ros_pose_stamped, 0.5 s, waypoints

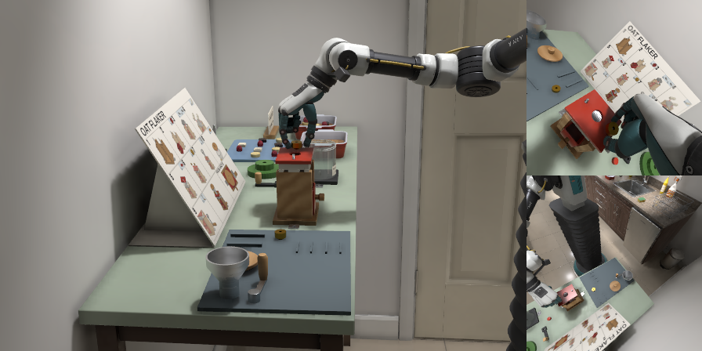R 474 -541 170, -1 -1 -100, 100 5 -1, 16, tips 15 25 124, 15 68 125, 7 43 73, -10 40 66, -22 40 59. Base. Camera 728 986 609, -10 -94 -32, -99 12 -4
pose: {position: {x: 0.4744, y: -0.5408, z: 0.1701}, orientation: {x: -0.689, y: -0.725, z: 0.006, w: 0.001}}
gripper: {position: 0.0159}
thumb: {thumb_x: 0.0149, thumb_y: 0.0251, thumb_z: 0.1243}
index: {index_x: 0.0152, index_y: 0.0685, index_z: 0.1254}
middle: {middle_x: 0.0067, middle_y: 0.0434, middle_z: 0.0729}
ring: {ring_x: -0.0099, ring_y: 0.0404, ring_z: 0.0658}
little: {little_x: -0.0218, little_y: 0.0398, little_z: 0.0587}
base: {forward: 0.0000, left: 0.0000, turn_left: 0.000}

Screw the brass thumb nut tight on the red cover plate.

pose: {position: {x: 0.4754, y: -0.5419, z: 0.1707}, orientation: {x: -0.392, y: -0.920, z: 0.001, w: 0.000}}
gripper: {position: 0.0074}
thumb: {thumb_x: 0.0150, thumb_y: 0.0325, thumb_z: 0.1244}
index: {index_x: 0.0151, index_y: 0.0674, index_z: 0.1251}
middle: {middle_x: 0.0066, middle_y: 0.0435, middle_z: 0.0737}
ring: {ring_x: -0.0100, ring_y: 0.0404, ring_z: 0.0660}
little: {little_x: -0.0210, little_y: 0.0391, little_z: 0.0593}
base: {forward: -0.0001, left: -0.0007, turn_left: 0.000}
